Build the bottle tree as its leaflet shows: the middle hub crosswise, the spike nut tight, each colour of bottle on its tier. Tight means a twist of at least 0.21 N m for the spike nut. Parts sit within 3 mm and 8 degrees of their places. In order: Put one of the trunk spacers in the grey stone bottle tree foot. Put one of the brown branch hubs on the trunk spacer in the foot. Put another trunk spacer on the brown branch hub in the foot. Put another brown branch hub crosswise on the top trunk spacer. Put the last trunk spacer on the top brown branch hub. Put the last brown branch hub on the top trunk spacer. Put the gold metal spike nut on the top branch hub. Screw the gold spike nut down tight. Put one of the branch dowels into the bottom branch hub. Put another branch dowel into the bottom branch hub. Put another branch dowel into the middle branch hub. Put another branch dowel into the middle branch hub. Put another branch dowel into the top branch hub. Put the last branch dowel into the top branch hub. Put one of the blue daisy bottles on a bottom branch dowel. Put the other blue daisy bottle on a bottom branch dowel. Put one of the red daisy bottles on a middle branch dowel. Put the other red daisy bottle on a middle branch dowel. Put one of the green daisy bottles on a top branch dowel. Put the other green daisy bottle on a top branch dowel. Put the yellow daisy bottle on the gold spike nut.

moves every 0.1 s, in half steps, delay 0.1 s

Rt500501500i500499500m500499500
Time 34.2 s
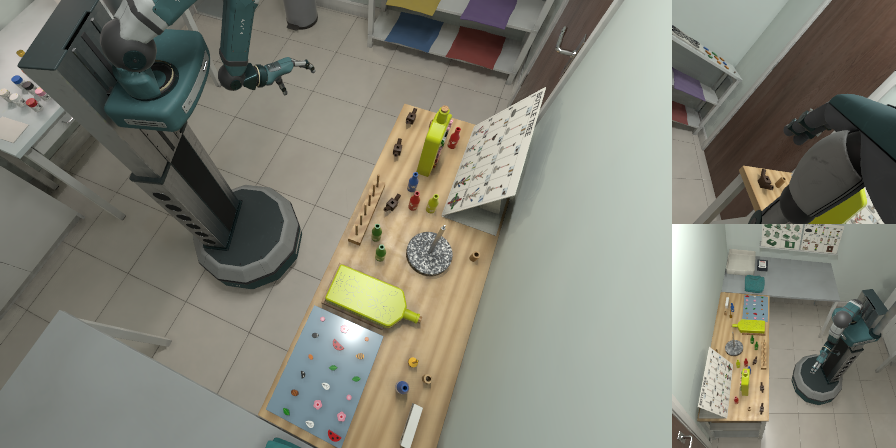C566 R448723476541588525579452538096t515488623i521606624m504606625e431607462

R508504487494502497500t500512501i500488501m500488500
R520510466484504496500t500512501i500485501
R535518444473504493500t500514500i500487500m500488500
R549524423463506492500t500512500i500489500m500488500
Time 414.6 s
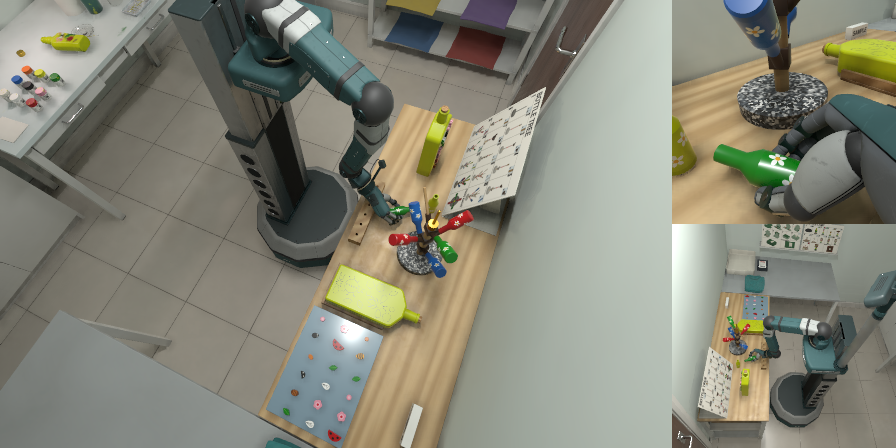C566 R532786383569572506509500400028t515524624i521567625m504566625e505664394

Rt501512498i500492499m500498499
R502484500i499492498m500497499
R502458500502500500500i499491498
R502430502512506501500
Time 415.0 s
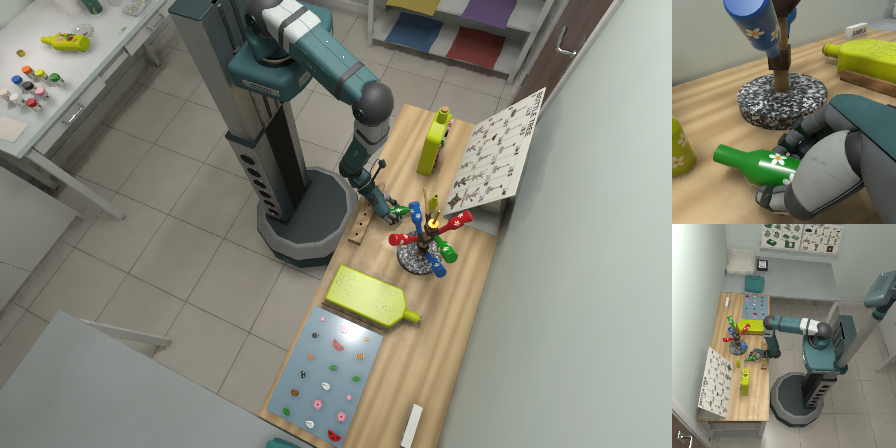C566 R532784382569572506509500400027t515525624i521567626m504566625e505663394

R502410504530512505500
R503400506545520511500
R505398511553526514500
R505396513556532519500
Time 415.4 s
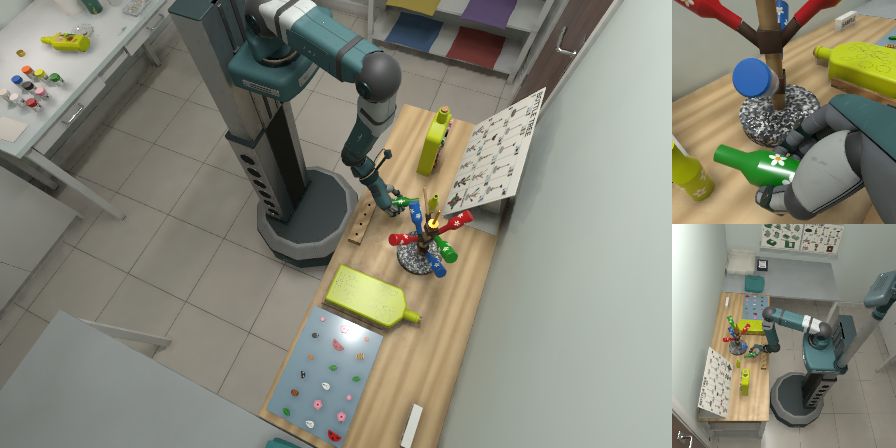C566 R532767383567573514499519402027t515524625i521567626m504565625e507638393

R504396515556536523500
R504396515552538524500
R506396515549538528500
R509396513546540534500
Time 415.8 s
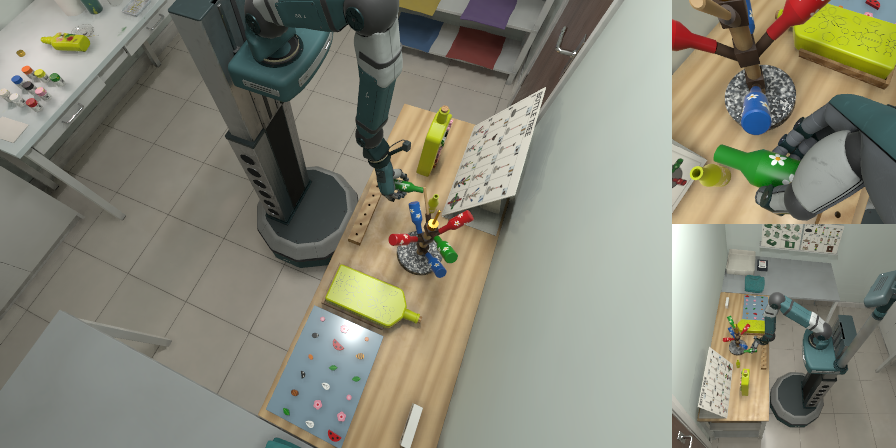C566 R532745387562574526471553420027t515524625i521567626m504565625e501604401

R509400509542542535500
R509404505538542539500
R512410501533542542500
R515420494529544544500
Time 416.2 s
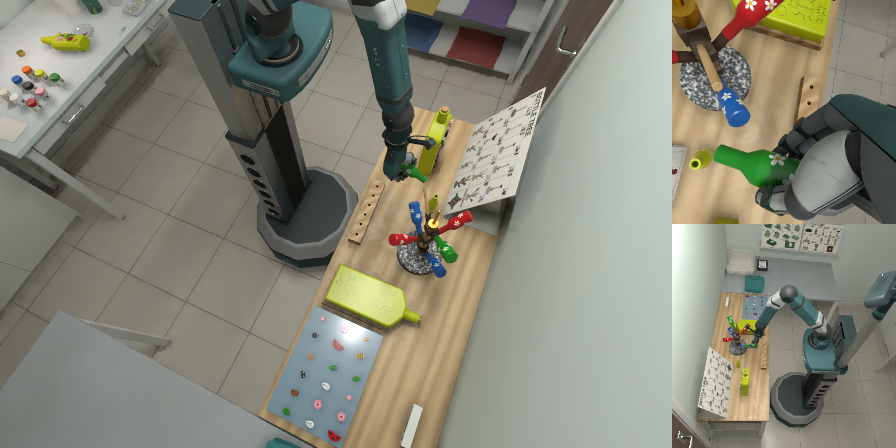C566 R533724389552579532436561453027t515525625i521567626m504565625e493585412

R518430486525544547500
R520440480521540547500
R519452478517534544500
R515470476512528534500
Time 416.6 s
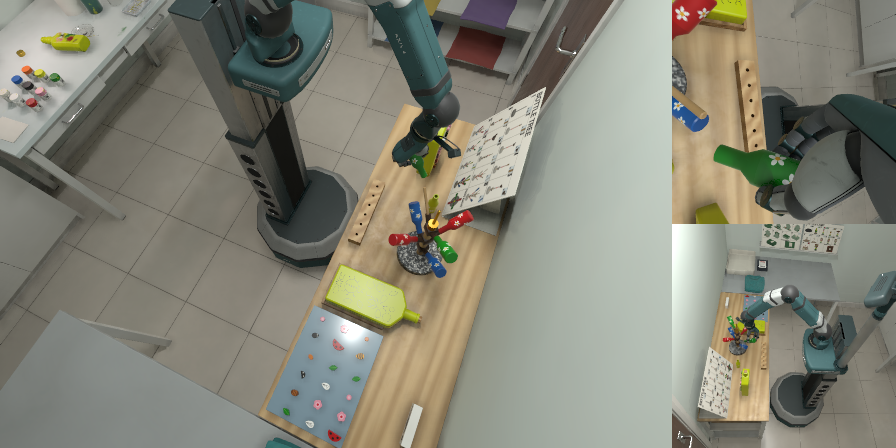C566 R536709387535587533410541488027t515525625i521567626m504565625e494586413

R511492473506518521500
R507506479503510510500
R503506490502504504500
R500500498
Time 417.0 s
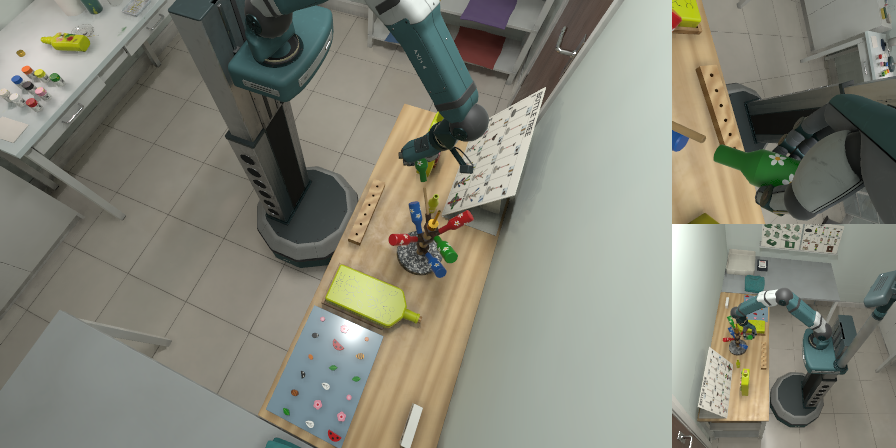C566 R538706382524591534403525504027t515524625i521567626m504565625e498593409

hold
hold
R500502498496504498500t501512497m501498499
R500502498492506497500
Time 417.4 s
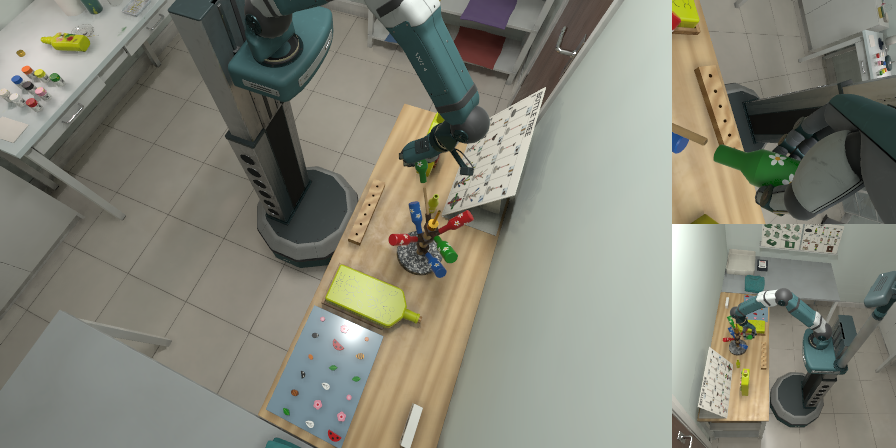C566 R538706382524591534403524505027t515524625i521567626m504565625e499594408

R498502500491508495500
R498500500491508495500
R500502500491508495500
R500502500491508495500
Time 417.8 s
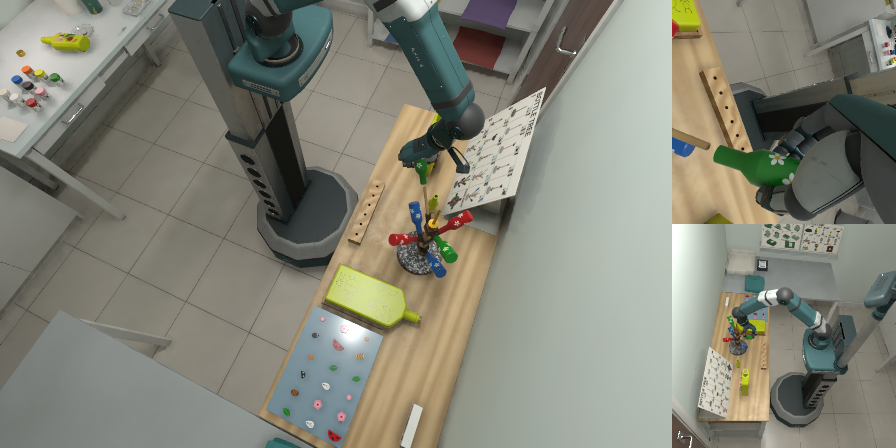C566 R538706381529592527404528508027t515525624i521567626m505566625e497591409

R500502500491508495500
R498502500491508495500
R501506494495506495500
R503512488496504498500
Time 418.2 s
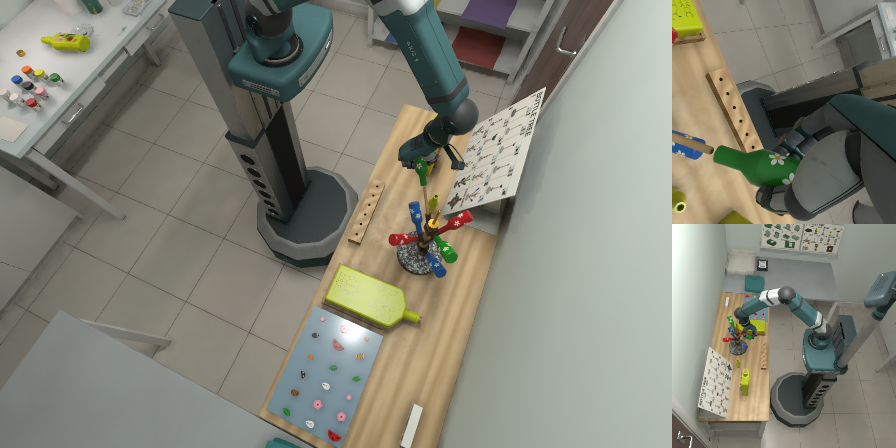C566 R538707381534592519406532512027t515525624i521567626m505566625e496589411

R504518482
R505522476500502498500
R506532466
R509540459500502498500
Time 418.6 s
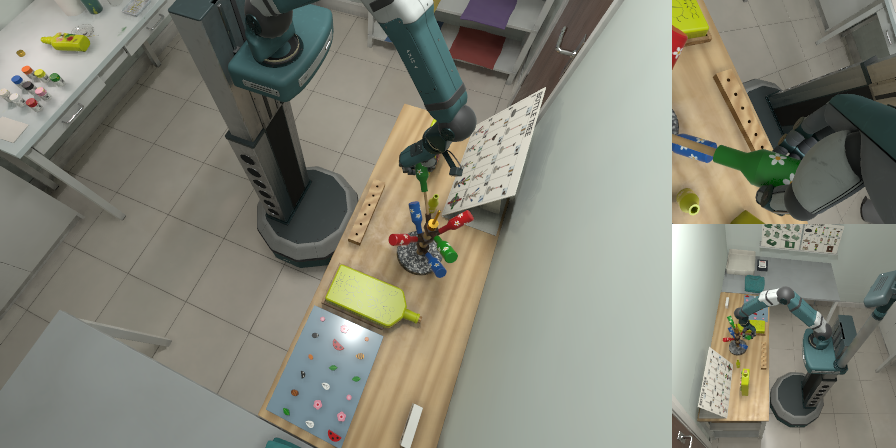C566 R539711377536592517407534514027t515525624i521567626m505566625e497591408

R511540457500502498500
R508536463500502498500
R507528473t502511498i500491497m500498500
R504520480
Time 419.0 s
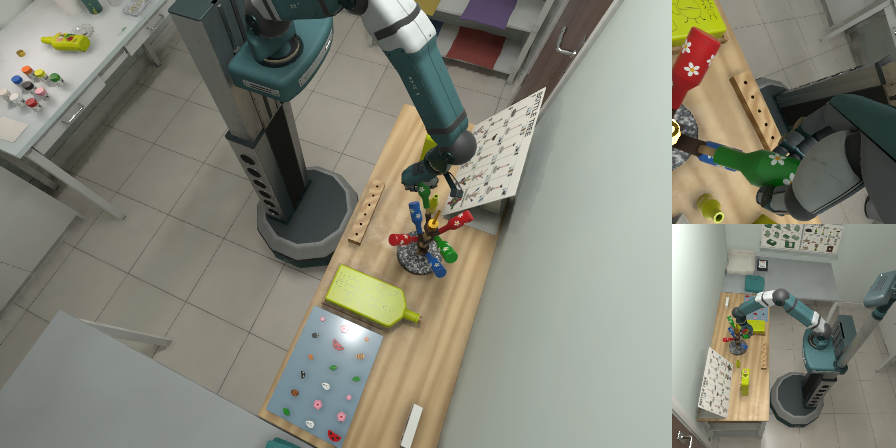C566 R541719368537591517407535515027t514525624i521567626m505566625e499600402

R503510490
hold
hold
Rt504512497
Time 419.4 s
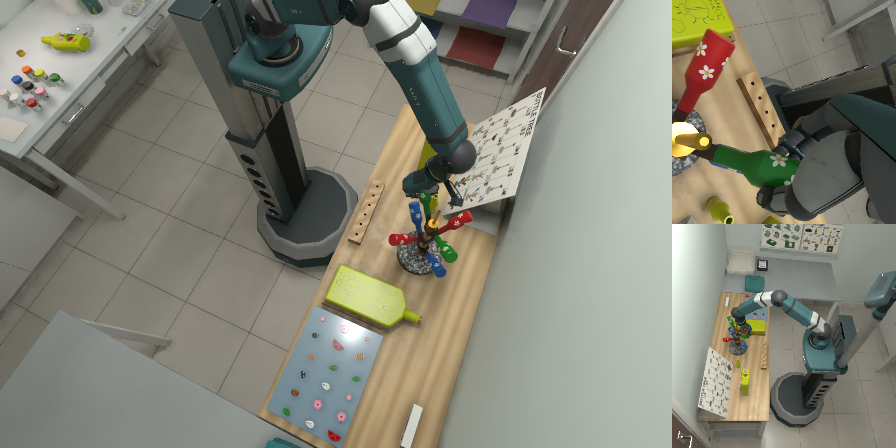C566 R542721366538591517408535515027t514525624i521567625m505566626e500604400

R500500498t503509498i499493498
Rt501503500i500498500m500499500
Rt500499500i500501500m500501500
R498498500t500497500i500503500m500504500
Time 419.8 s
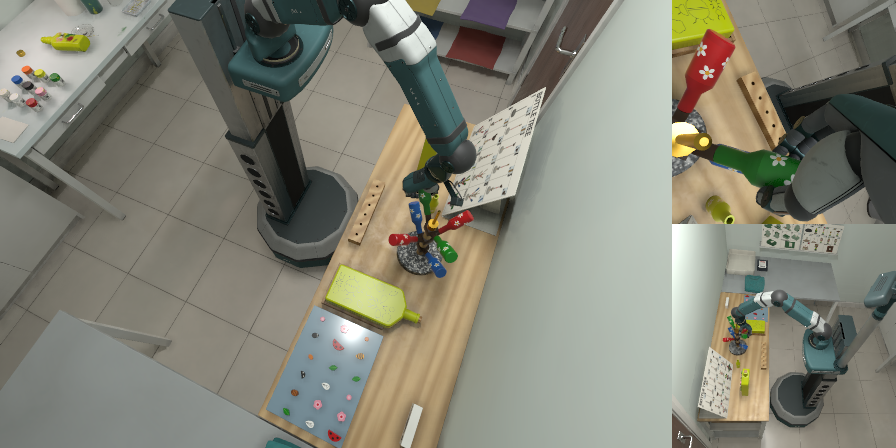C566 R542721366538591517408535515027t514524624i521567625m505566626e500603400

R498494498t500495500i500505500m500506500
R491476495500502500500t501489500i500512500m500513500
R480458498498502498500t501492500i500509500
R470444515497492492500t501496500m500506500
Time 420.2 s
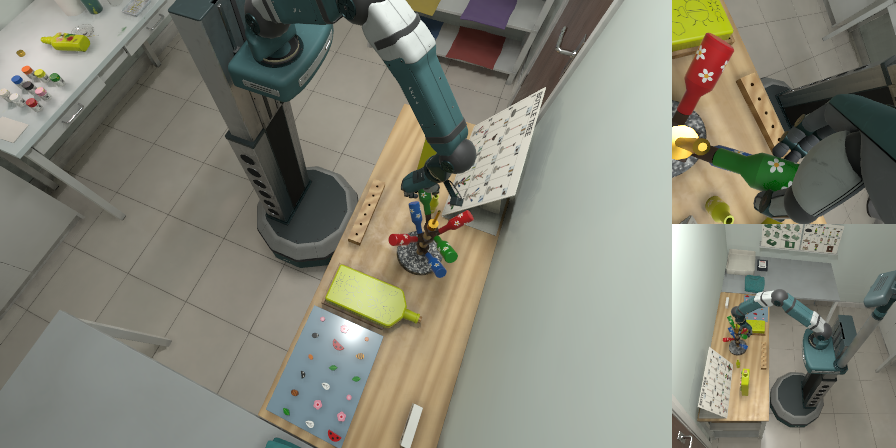C566 R541719365538591516408535516041t514518625i521574626m505574626e499602400

R461442538494480483500m500501499
R457460555487468474500
R459490562482458468500
R466534550474458465500
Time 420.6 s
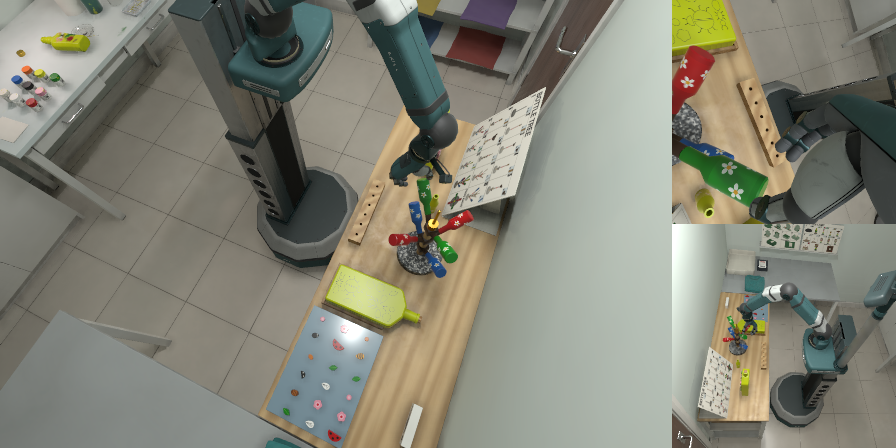C566 R534709372547587517412547502050t515514625i521579625m505579625e489585408

R474572535470460464500
R481600526466462466500
R484614520462466465500
R488620515458466467500
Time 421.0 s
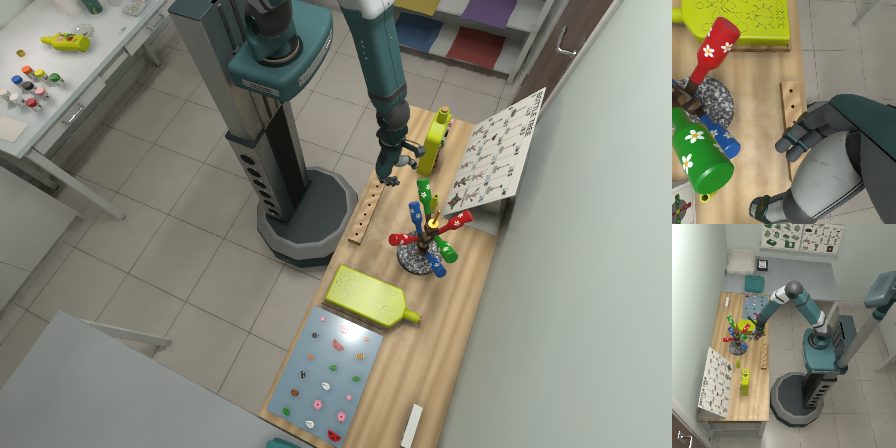C566 R529721381563576516432564464050t515514625i521579625m505579625e488583410

R493620511455466471500
R503614508455466473500
R513606508452464476500
R528596505452462480500
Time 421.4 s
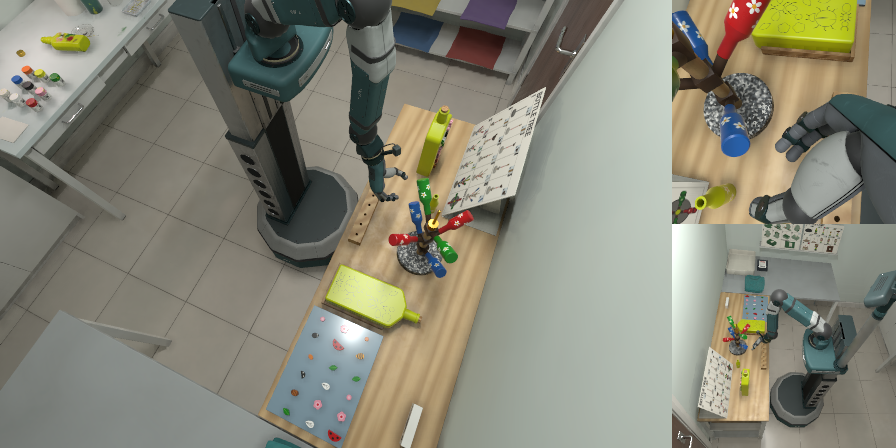C566 R528745383575565512460559430050t515514625i521579625m505579625e501608398

R540586505452462484500
R552576502451462488500
R562564501451462490500
R566550502457466493500
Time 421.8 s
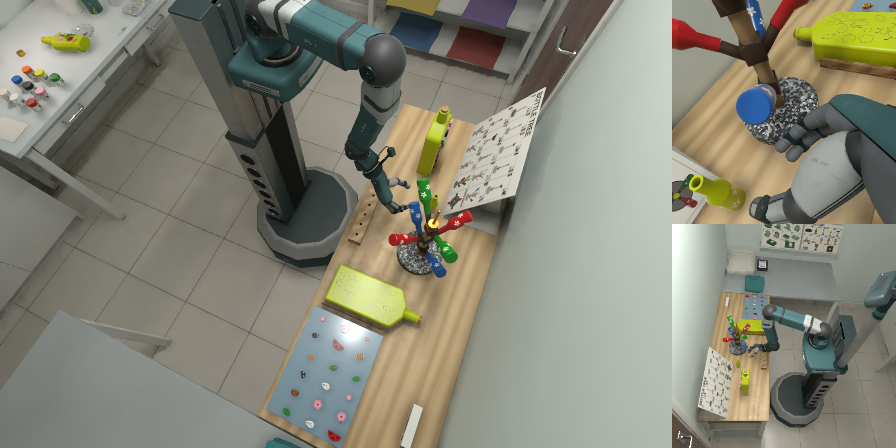C566 R537763385579561512490532406050t515514625i521579625m505579625e509638396

R564536501462472496500
R553524498472480499500
R536516498482486500500
R518510500490494499500
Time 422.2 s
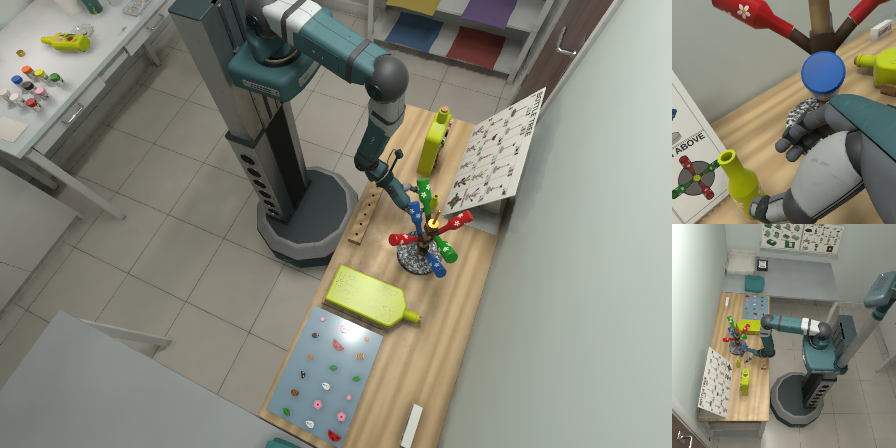C566 R550771385578562512512505401050t515514625i521579625m505579625e513652400

hold
R500502500500500500500
hold
R502502500
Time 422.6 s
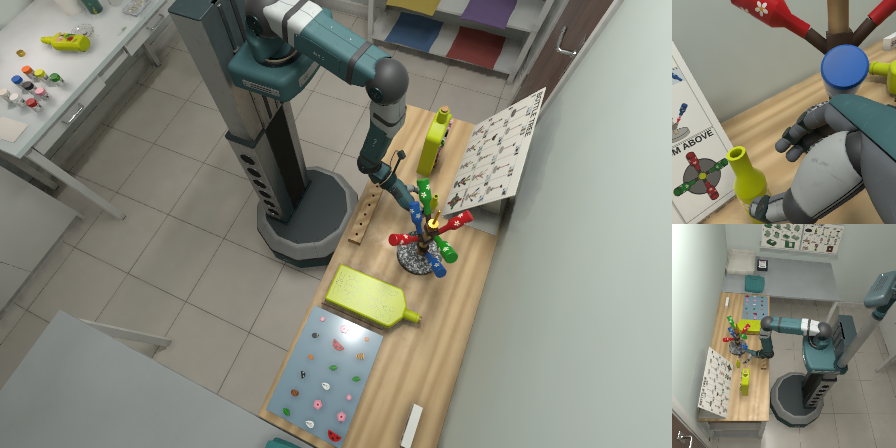C566 R552772385578562512515500401050t515514625i521579625m505579625e513654401

R512512503500498500500
R524524505500496500500
R530528505500496500500
R530528503500496500500
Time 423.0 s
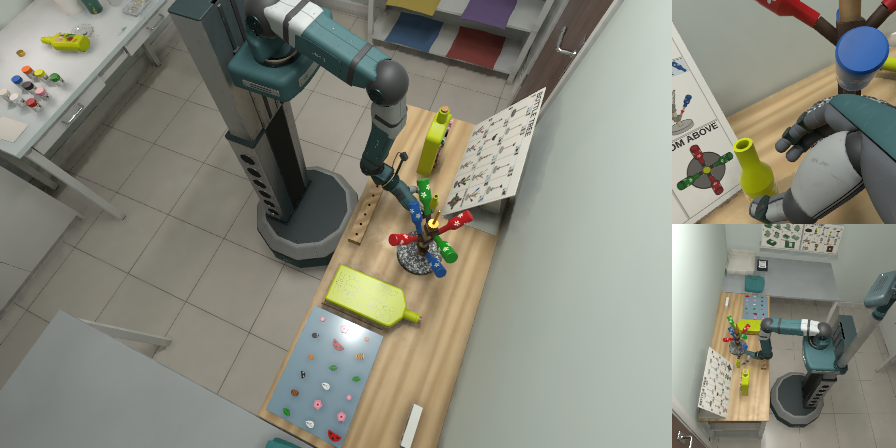C566 R556776386578562513517500401050t515514625i521579625m505579625e514657403

R524524503500496500500
R516516504
R508508501
hold
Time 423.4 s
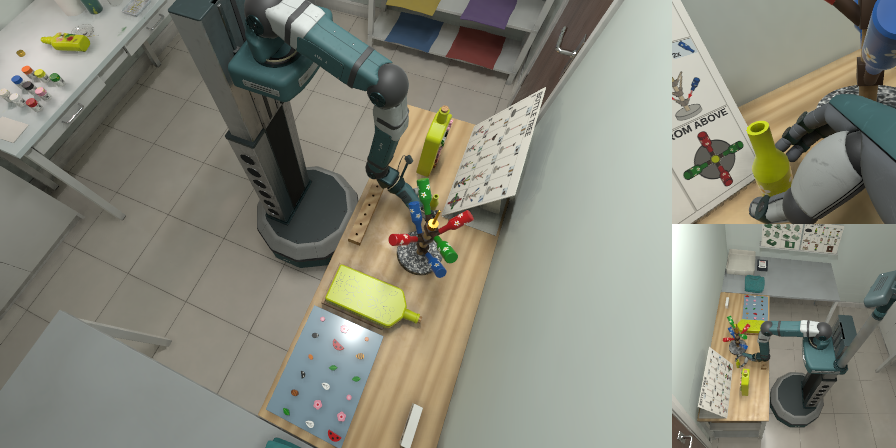C566 R560780387577562515519500402050t515514625i521579625m505579625e514662405

hold
hold
Rt500506500i500495500m500495500
hold
Rt500505500i500495500m500495500
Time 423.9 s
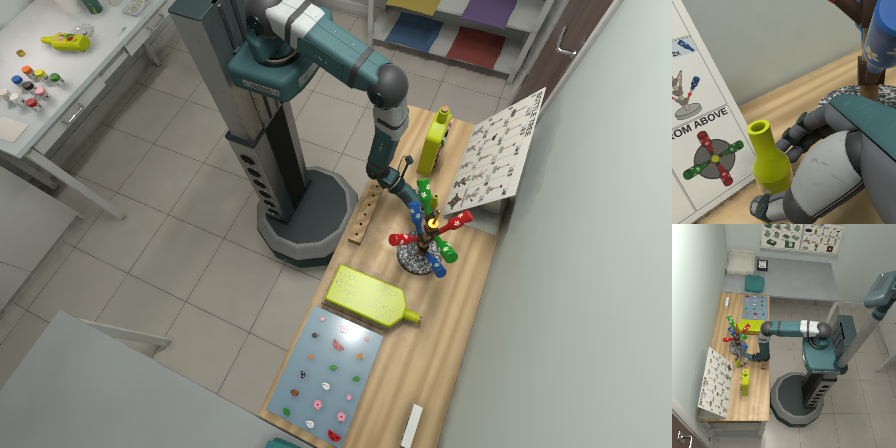C566 R560780386577562515519500402045t515517625i521577626m505577625e514662405

Rt500505500i500495500m500495500
Rt500505500i500495500m499496500
Rt500505500i500495500m499496500
Rt500505500i500495500m500496500
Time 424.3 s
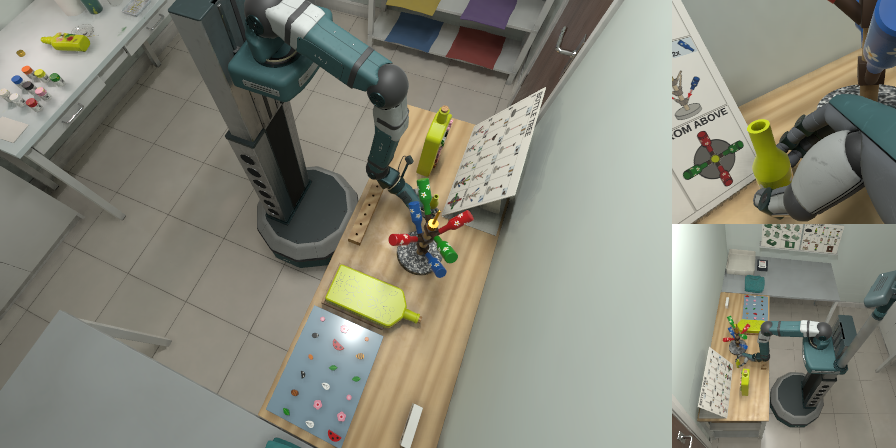C566 R560780386577562515519500402033t515523625i521570626m504571625e514662405

Rt500502500i500494500m500495500
Rt500500499i500500499m500498500
Rt500506499i500498499m500500499
Rt500508498i500498499
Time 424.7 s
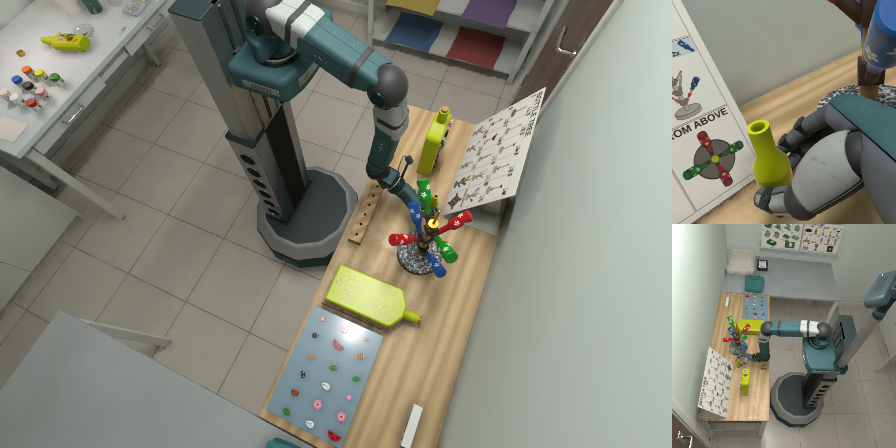C566 R560780386577562515519500402030t515523625i521568625m504568625e514662405

Ri500497500
R502490504498496504500m500499500
R501472508493492509500t501505499i500496499m500498500
R503464512484484518500i500495499
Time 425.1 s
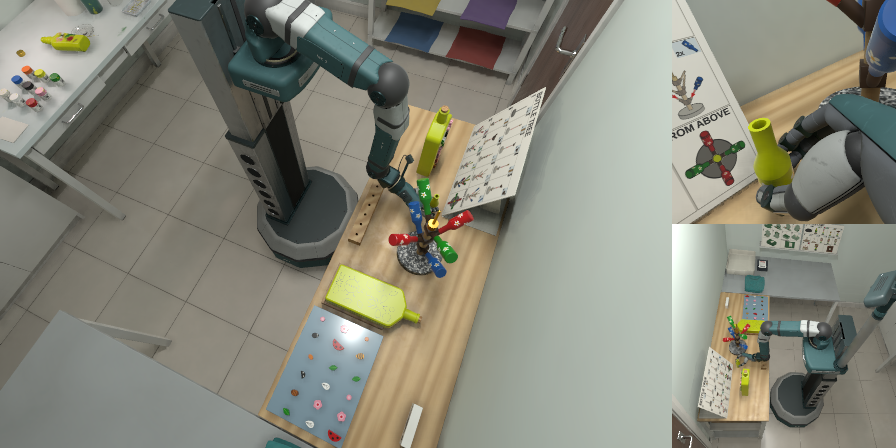C566 R561779387576563516521499402029t515525624i521569626m504570625e514661405

R506470521474472529500
R507478525470464537500
R503484523467462540500
R500488514467460540500
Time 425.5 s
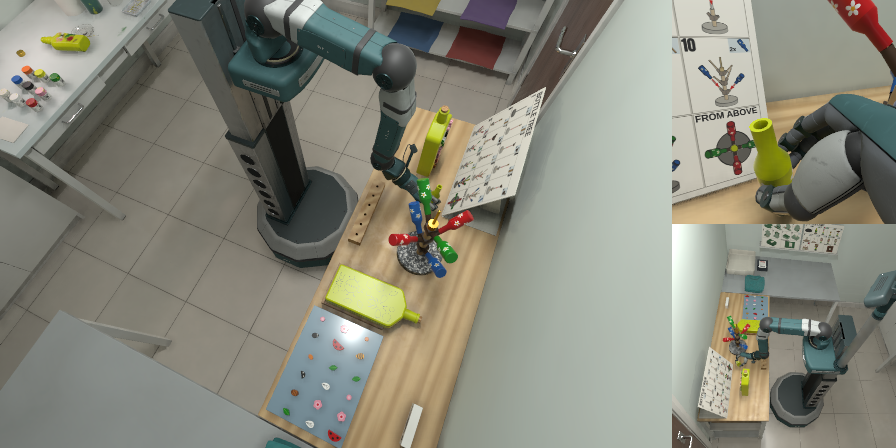C566 R560774391556581515542488410029t515525624i521568626m504569625e517649406

R498494504467458540500
R495500495467458542500
R491504487469456541500
R488506480469456541500
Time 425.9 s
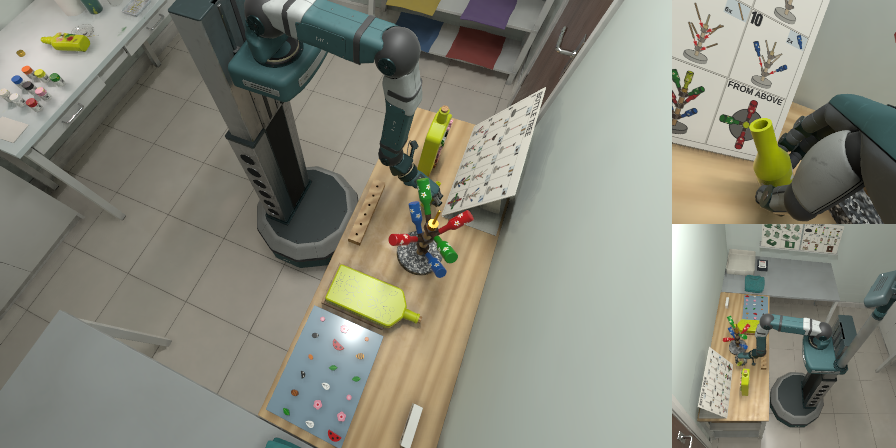C566 R558774390525597506572486432029t515525624i521568626m504569625e518640407

R487508476471456539500
R486518478478460534500
R492532485483470526500
R493538491492484515500
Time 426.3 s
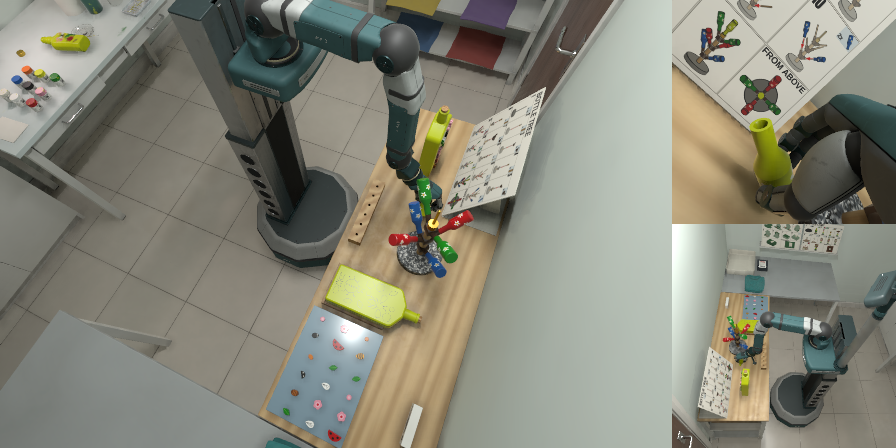C566 R554777385499600490591497458029t515525624i521568626m504569625e517638406

R496532496502500504500
R498520496506510497500
R498514498509516495500
R500508498511518493500
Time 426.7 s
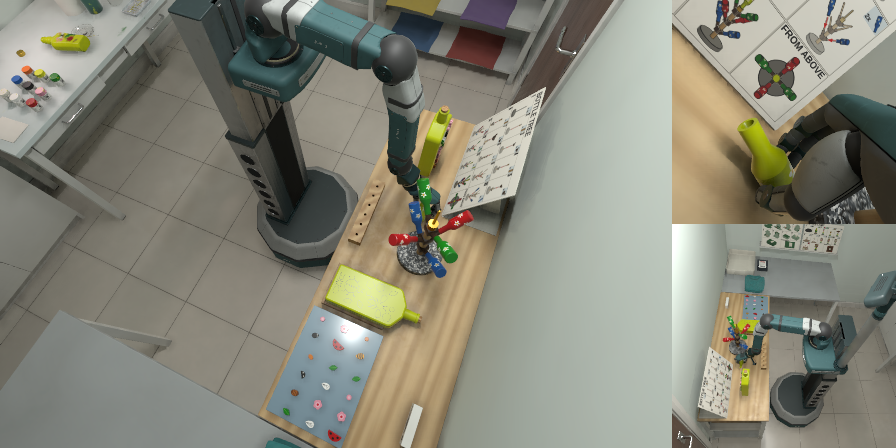C566 R554783384496600491591500458029t516525624i521568626m504569625e516643405

R500506498511520493500
R498504498511520493500
R498502498511520493500
R498502498511520491500
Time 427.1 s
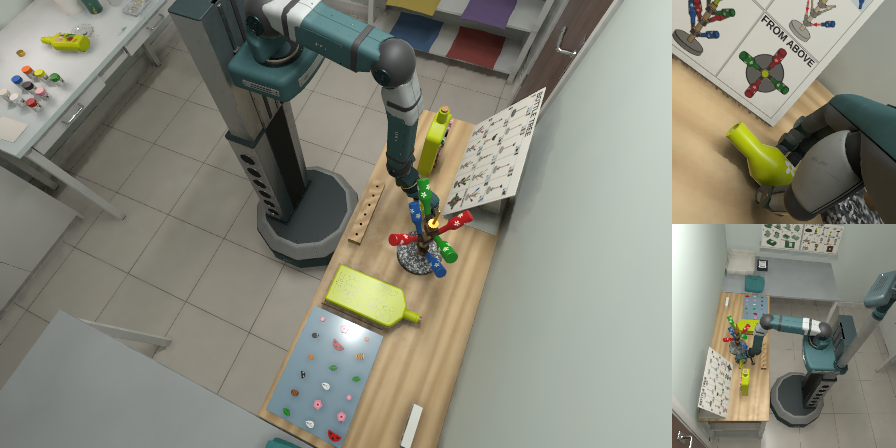C566 R554784384501600500584499446029t516525624i521568626m504569625e516645404

R498502498511520491500
R498504498511518493500
R498502498511518493500
R498502498511522489500
